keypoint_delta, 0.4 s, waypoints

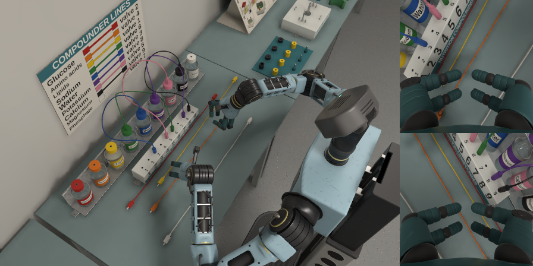R 66 1190 861, -57 82 0, -42 -30 85, 13, tips 19 -15 109, 19 15 109, -19 15 109, -19 -14 109. L -44 1211 644, -26 82 50, 95 31 -2, 14, tips 19 15 109, 19 -15 109, -19 -15 109, -19 15 109. Base. Camera 1281, 1 83 56, 100 -1 0

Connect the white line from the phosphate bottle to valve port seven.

R542510512600532495573542488t500500500i500500500m500499500r500499499 L461496415549531412543542440t500500500i500500500m500501500r500501500 B500500500
